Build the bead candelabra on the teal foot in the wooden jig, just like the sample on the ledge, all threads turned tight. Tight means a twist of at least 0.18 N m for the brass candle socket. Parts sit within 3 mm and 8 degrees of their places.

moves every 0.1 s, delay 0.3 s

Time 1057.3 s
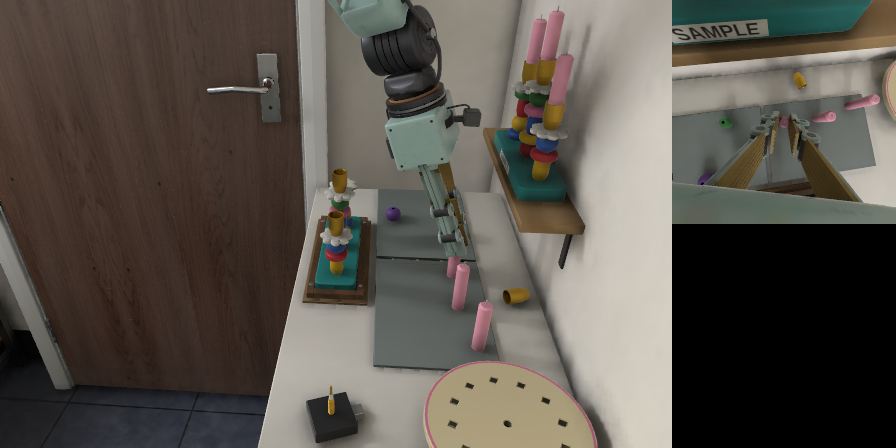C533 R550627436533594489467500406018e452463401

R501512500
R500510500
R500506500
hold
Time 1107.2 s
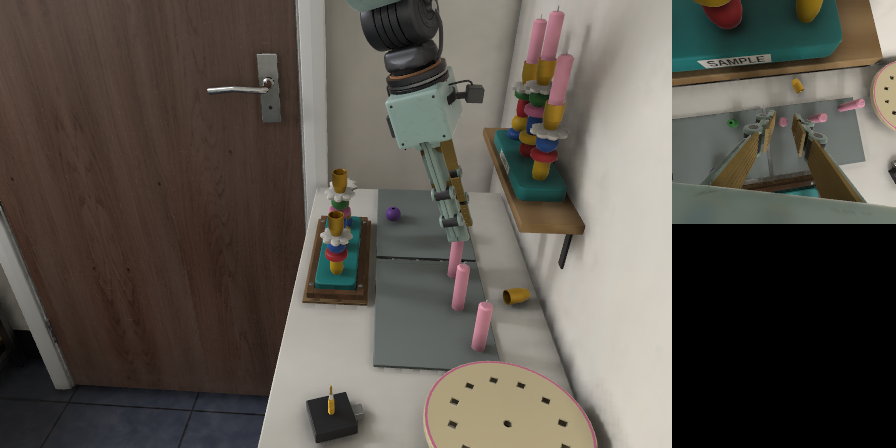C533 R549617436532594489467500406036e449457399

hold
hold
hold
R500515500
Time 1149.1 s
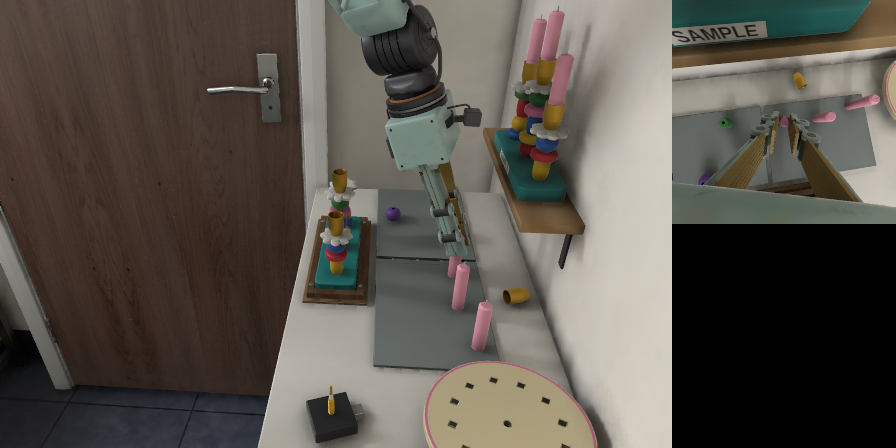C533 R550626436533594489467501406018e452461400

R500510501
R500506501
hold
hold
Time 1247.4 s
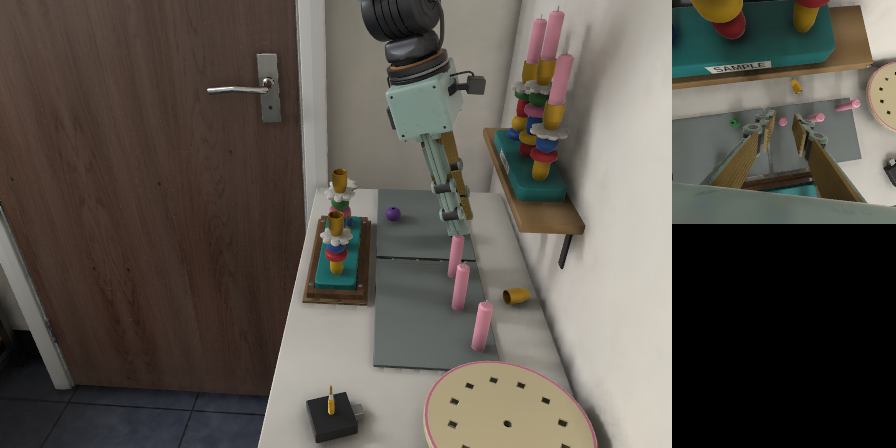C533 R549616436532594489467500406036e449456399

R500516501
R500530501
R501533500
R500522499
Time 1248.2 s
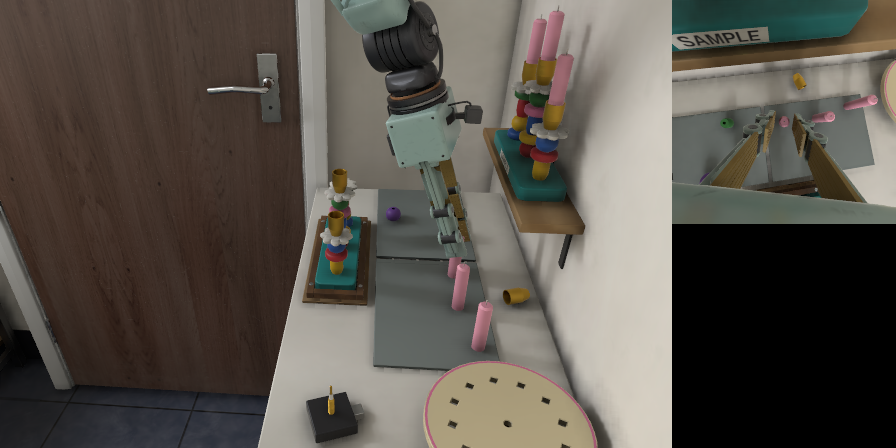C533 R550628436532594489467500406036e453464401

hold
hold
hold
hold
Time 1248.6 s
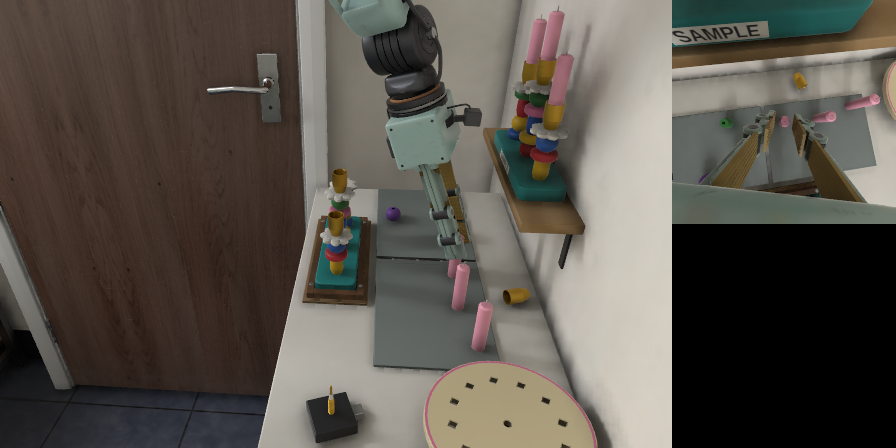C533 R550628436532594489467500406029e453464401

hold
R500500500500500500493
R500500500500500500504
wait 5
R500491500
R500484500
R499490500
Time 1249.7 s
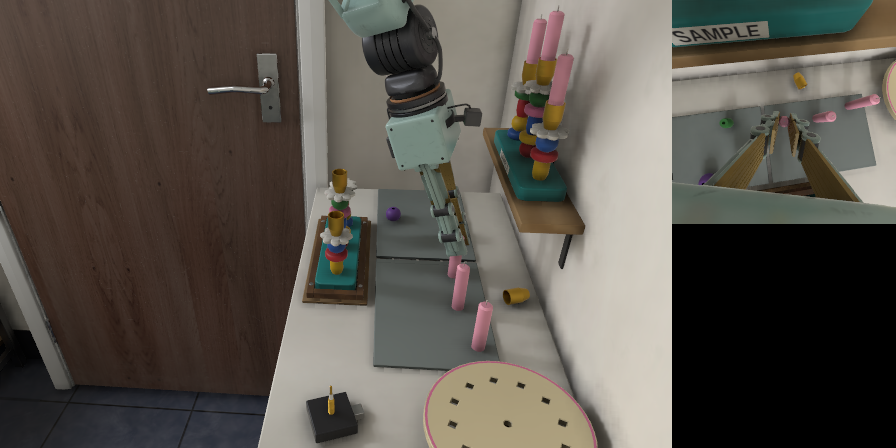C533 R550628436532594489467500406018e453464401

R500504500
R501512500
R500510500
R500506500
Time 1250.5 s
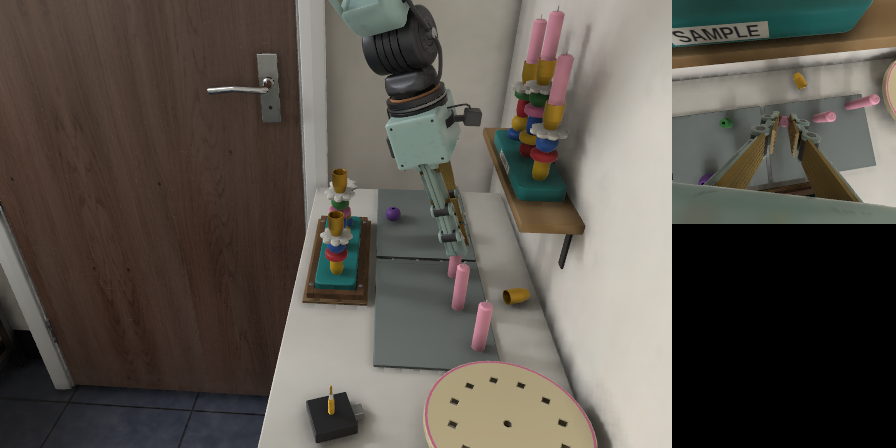C533 R549628436532594489467500406018e453464401

hold
hold
hold
hold
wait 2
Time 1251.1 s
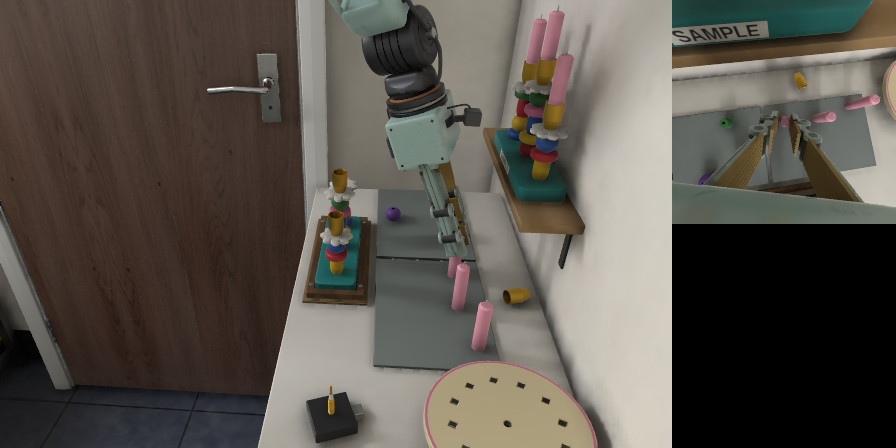C533 R549628436532594489467500406030e453464401

hold
hold
hold
hold
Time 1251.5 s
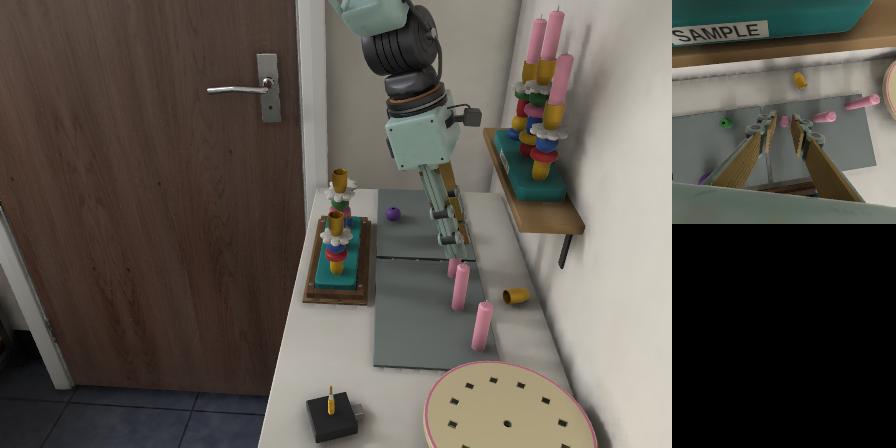C533 R549628436532594489467500406030e453464401

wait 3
R500483500
R500467500500500500506
R499466500
R500481500
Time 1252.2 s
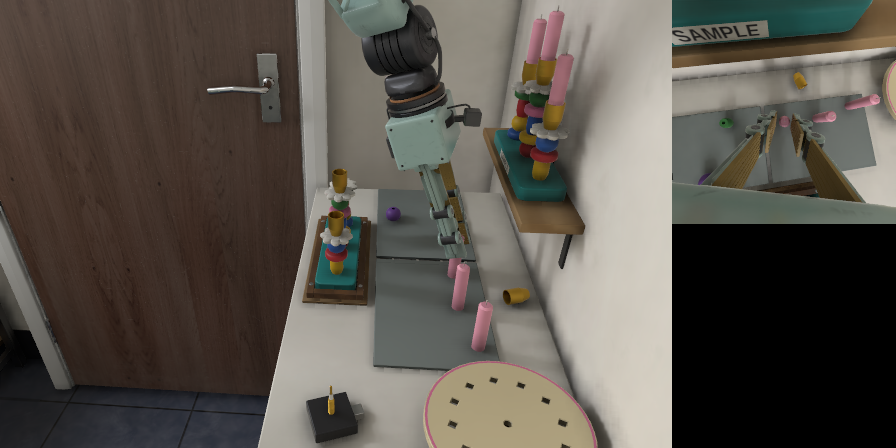C533 R549628436532594489467500406030e452462401

R500494500
hold
hold
hold
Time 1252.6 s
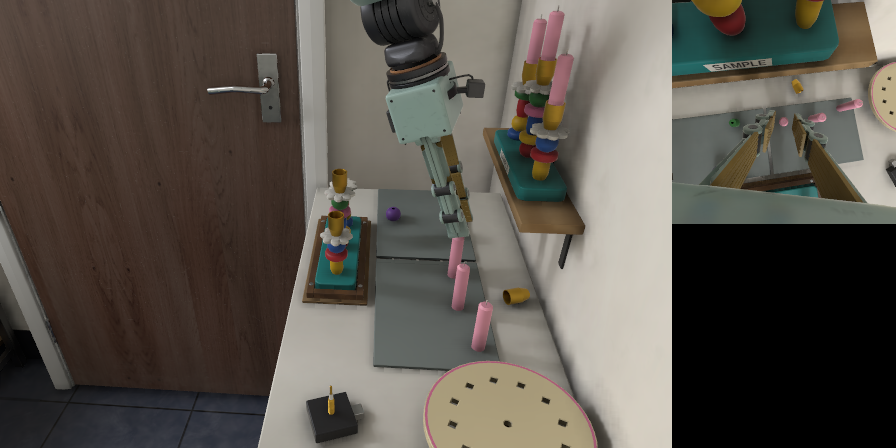C533 R549616436532594489467500406036e449456399

hold
hold
R500515500
R500529500
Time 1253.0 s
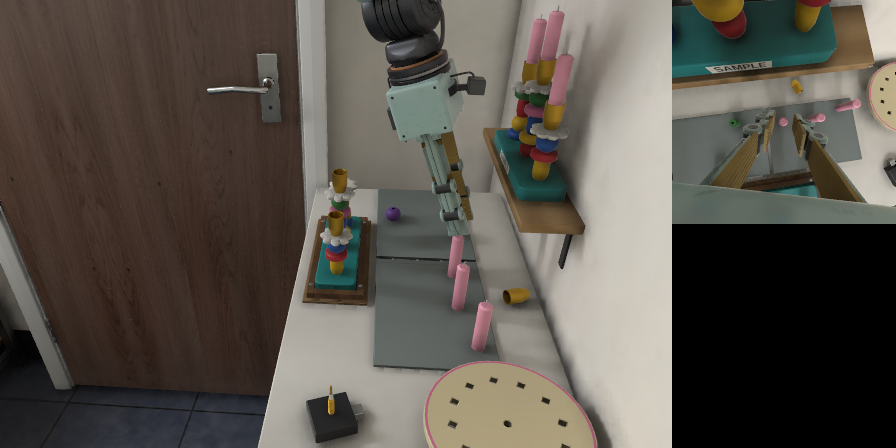C533 R549616436532594489467500406036e449456399

R501533500
R500523499
R500510500
hold
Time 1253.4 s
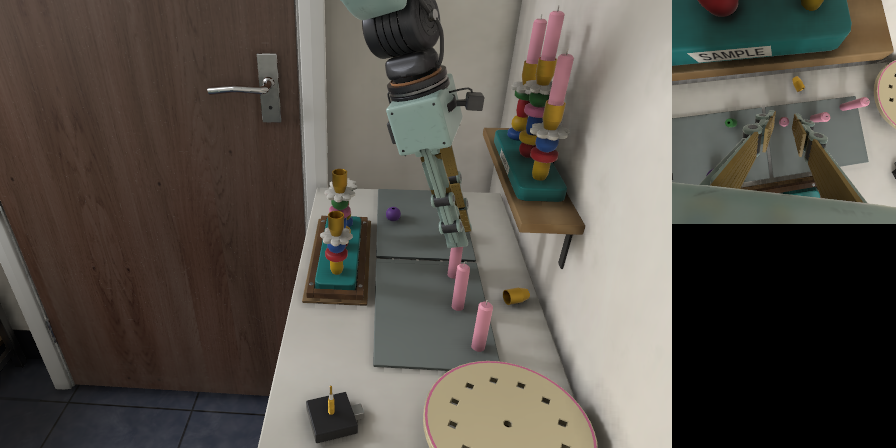C533 R550626436532594488466500406036e452462401

hold
R500500500500500500478
hold
R500500500
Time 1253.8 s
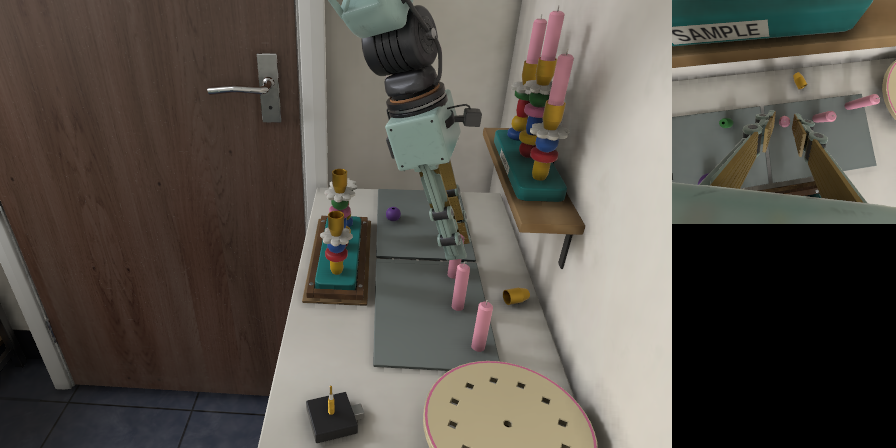C533 R549628436532594489467500406036e453464401

hold
hold
hold
R500500500500500500493
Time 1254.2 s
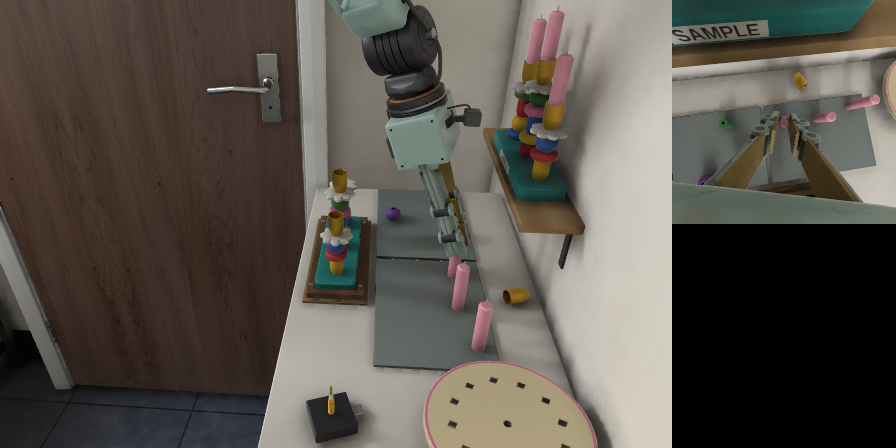C533 R549628436532594489467500406018e453464401

R500500500500500500504
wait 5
R500491500
R500484500
R499490499
R500504500
R501511500
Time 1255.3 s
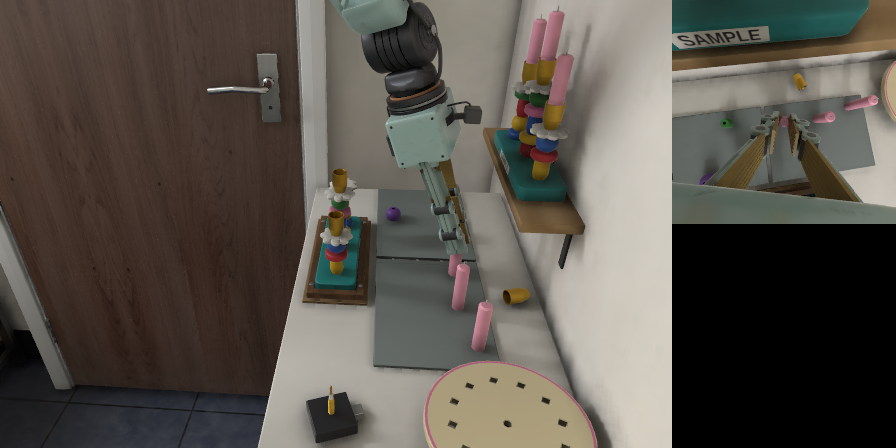C533 R549624436532594489467500406018e452462401

R500510500
R500506500
R500503500
hold
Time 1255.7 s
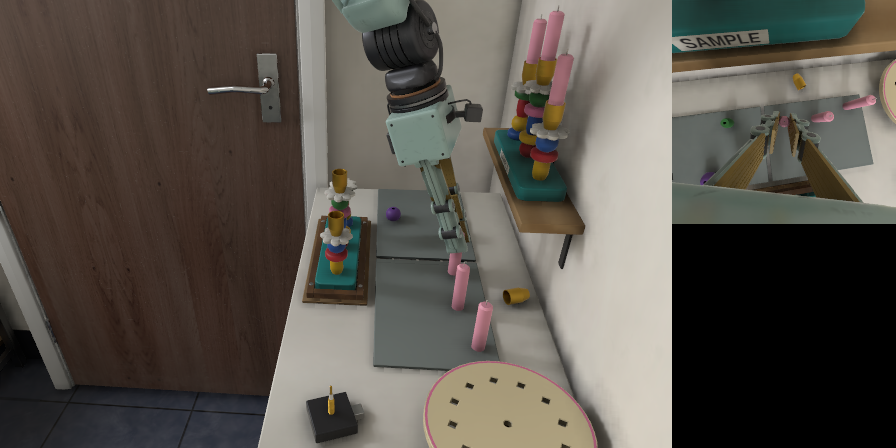C533 R549628436532594488467500406018e453463401

hold
R500500500500500500511
hold
hold
hold
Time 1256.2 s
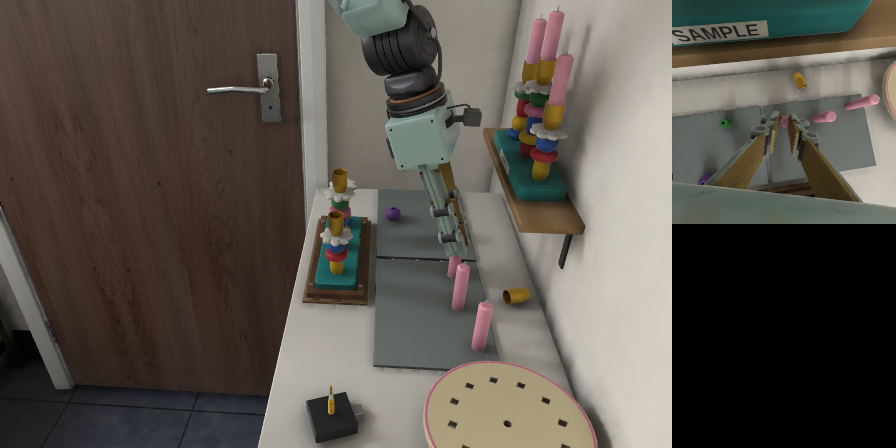C533 R549628436532594489467500406019e453464401

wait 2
R500483500
R500468500500500500506
R499467500
R500480500
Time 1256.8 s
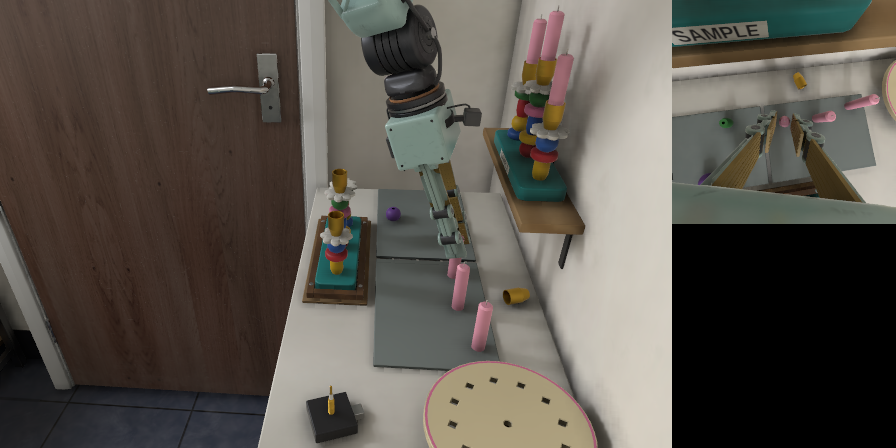C533 R549628436532594488467500406030e452462401

R500493500
hold
hold
R500500500
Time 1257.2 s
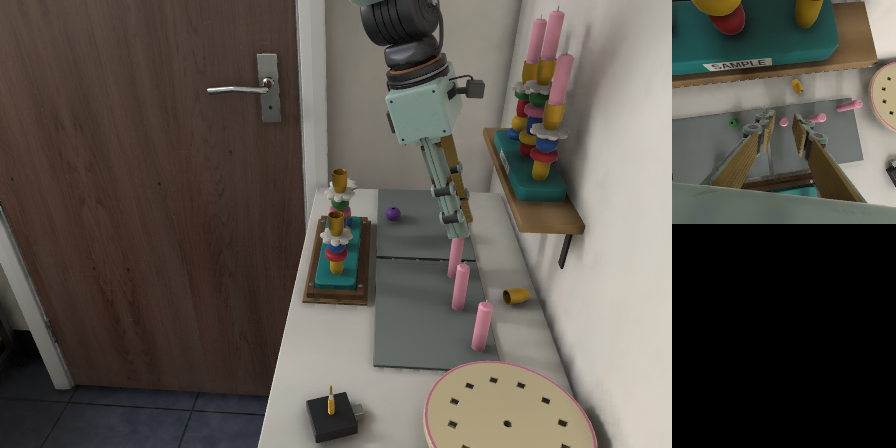C533 R549616436532594489467500406036e449456399

hold
hold
hold
R500516500
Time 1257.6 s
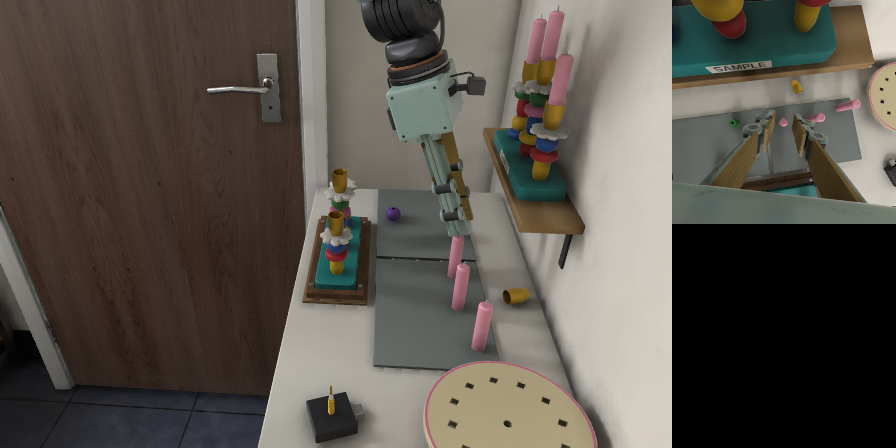C533 R549616436532594489467500406036e449456399

R501530500
R501533500
R500522499
R500510500
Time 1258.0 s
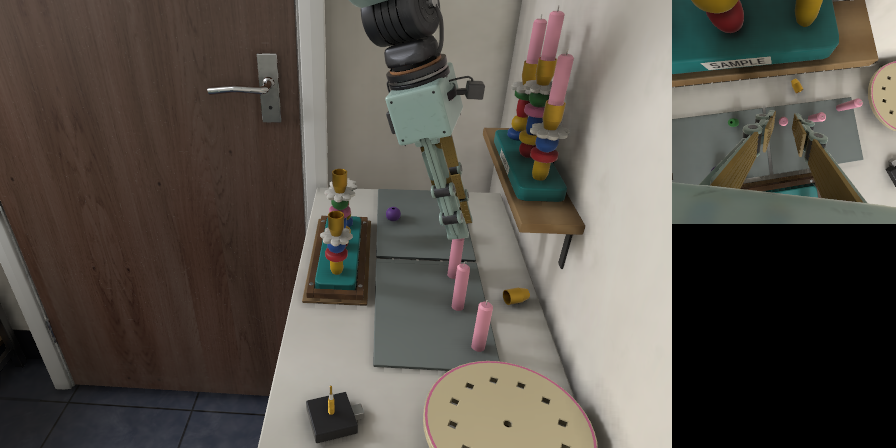C533 R549622436532594488467500406036e451460400

hold
hold
R499499499500500500478
hold
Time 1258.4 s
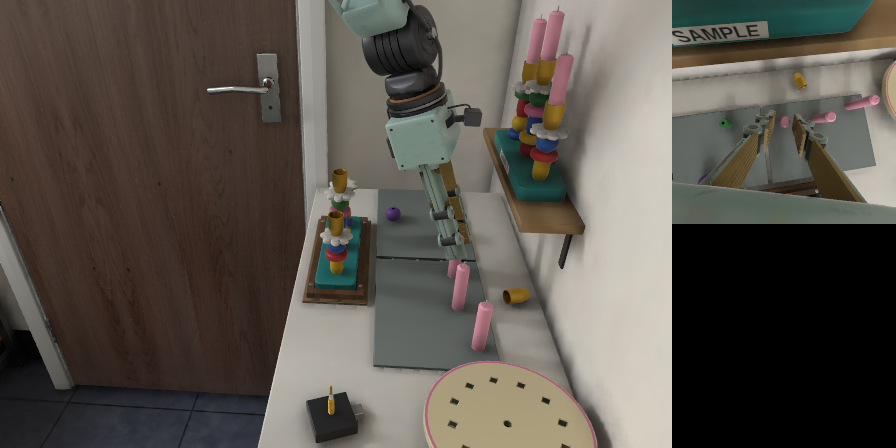C533 R550628436532594488467500406036e453464401

R500500500
hold
hold
hold
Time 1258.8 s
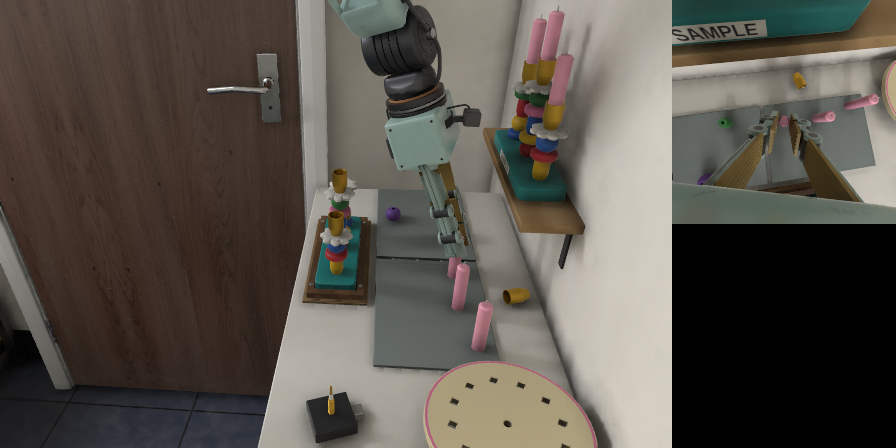C533 R549628436532594488467500406019e453464401

R500500500500500500493
R500500500500500500504
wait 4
R500491500
R500484500
R499490500
R500504500
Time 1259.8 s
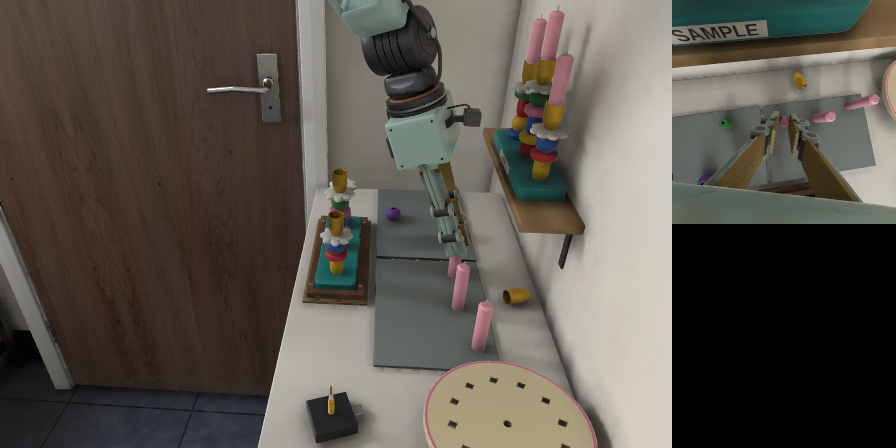C533 R550627436532594488467500406018e452463401

R501512500
R501510500
R500506501
hold
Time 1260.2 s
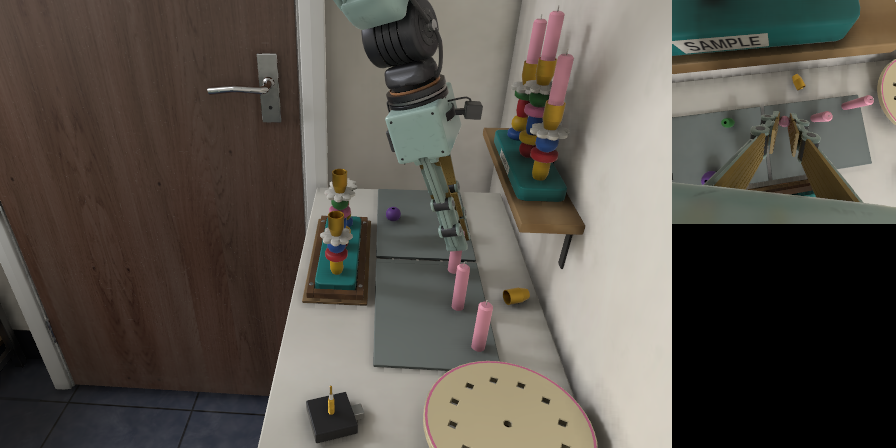C533 R549626436532594488466500406018e452463401

hold
hold
R500501499500500500511
hold
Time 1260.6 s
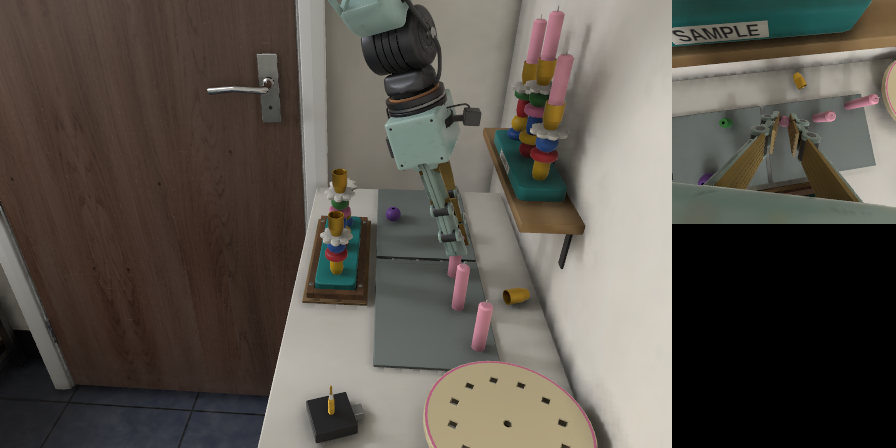C533 R549628436532594488467500406018e453464401

R500500500
hold
hold
hold
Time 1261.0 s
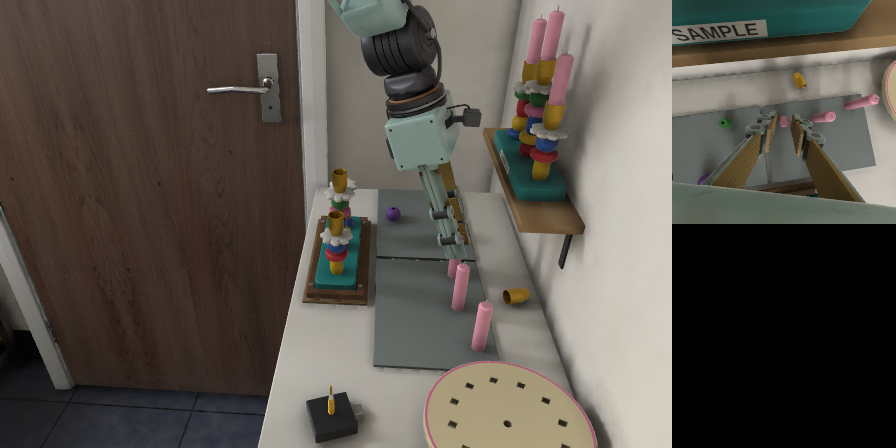C533 R549628436532594488467500406030e453464401

R500483500
R500468500500500500506
R499467500
R500481500
R501493500500500501500
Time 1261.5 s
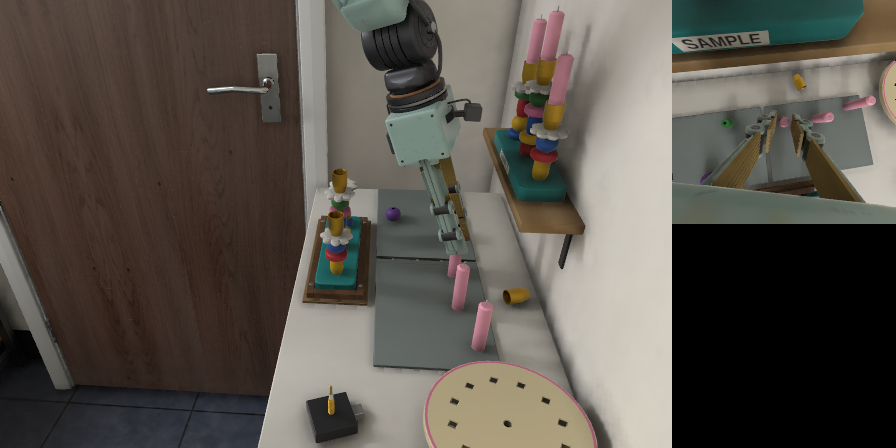C533 R549619436533594489467500406030e450459400

hold
hold
hold
hold
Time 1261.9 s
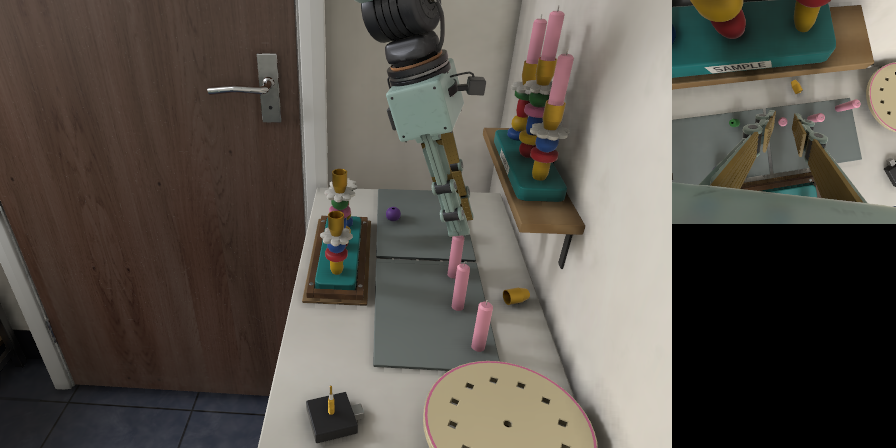C533 R549616436532594489467500406036e449456399

hold
R500515500
R500530500
R500533500
R500522500
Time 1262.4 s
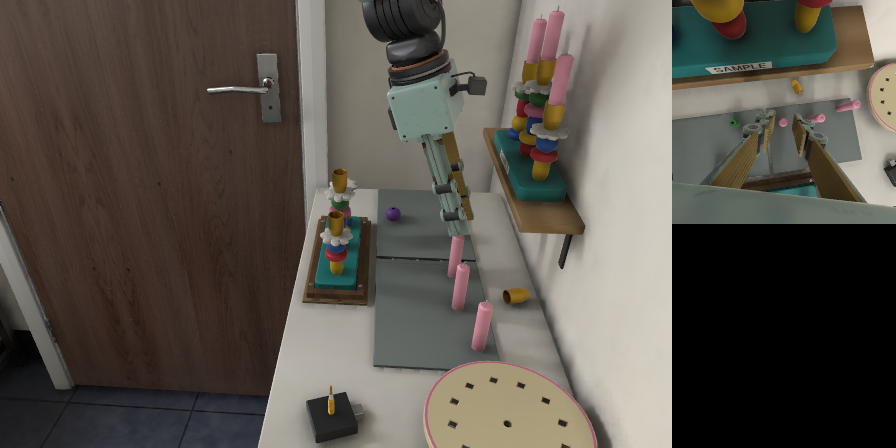C533 R550616436532594489467500406036e450458399

R500509500
R500505500
hold
R500499500500500500478
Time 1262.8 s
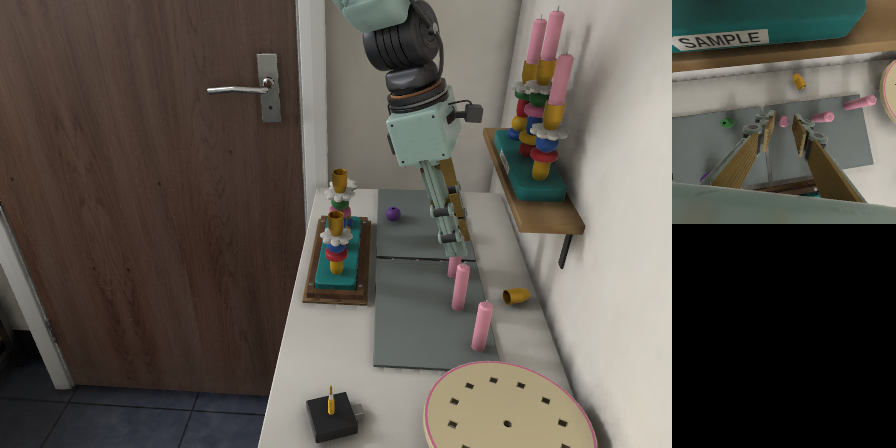C533 R550628436532594489467500406036e453464401

R500500500
hold
hold
hold
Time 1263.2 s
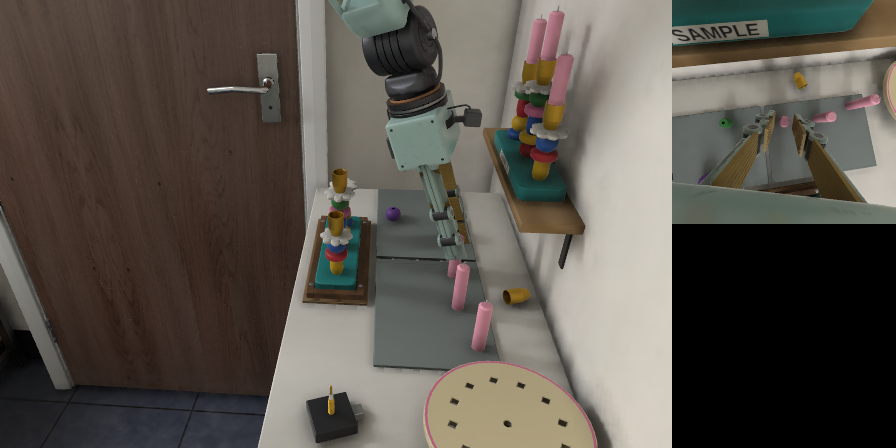C533 R550628436532594489467500406031e453464401

hold
R500500500500500500493
R500500500500500500504
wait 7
R500491500
R500484500
R499490500
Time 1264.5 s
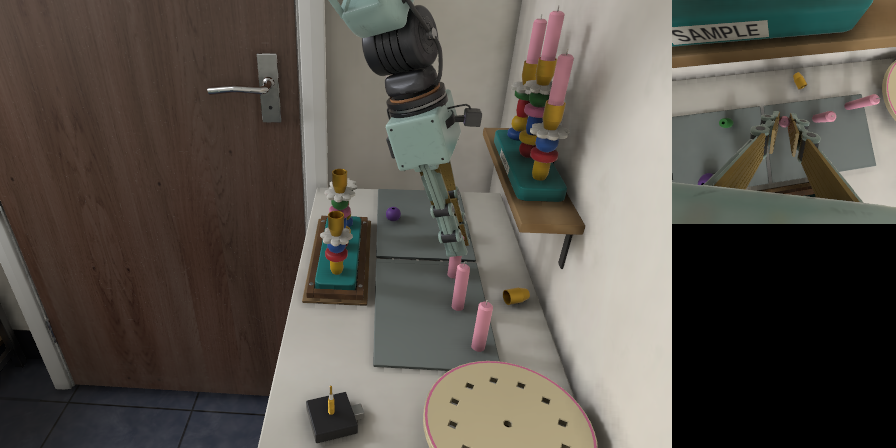C533 R550628436532594488467500406018e453464401

R500504500
R501512500
R500510500
R500506501
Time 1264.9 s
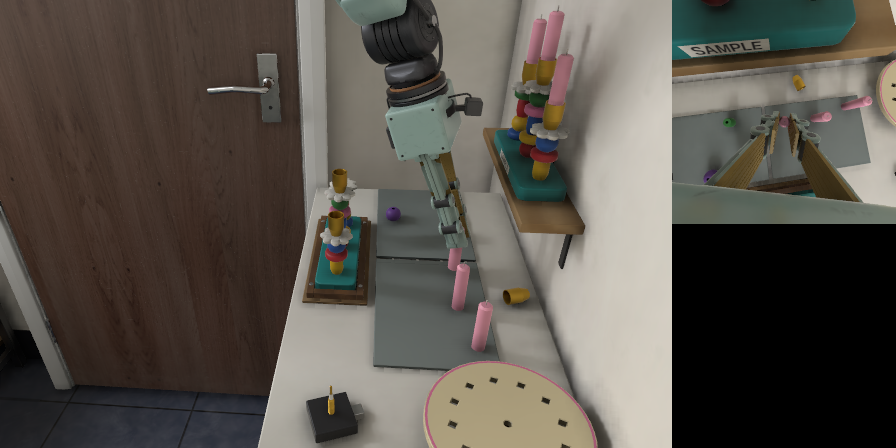C533 R549625436532594489467500406018e452462401

R500502500
hold
hold
R500501500500500500511
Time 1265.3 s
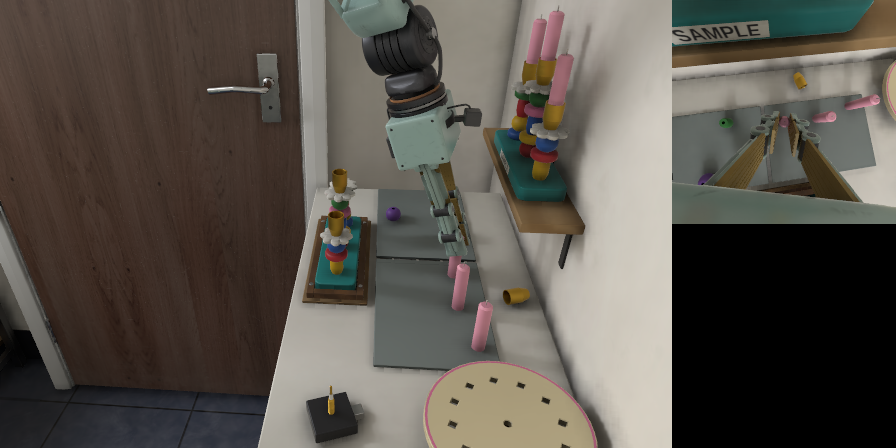C533 R549628436532594488467500406018e453464401

hold
R500500500
hold
hold
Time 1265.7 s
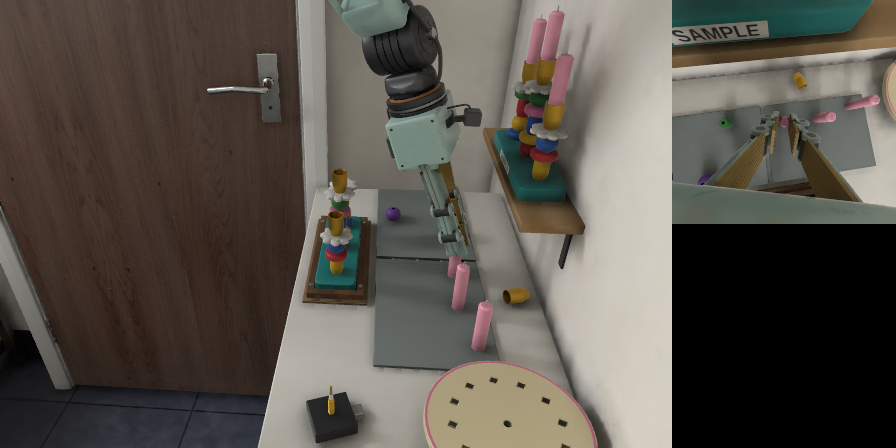C533 R550628436532594489467500406022e453464401

hold
R500483500
R500468500500500500506
R499467500
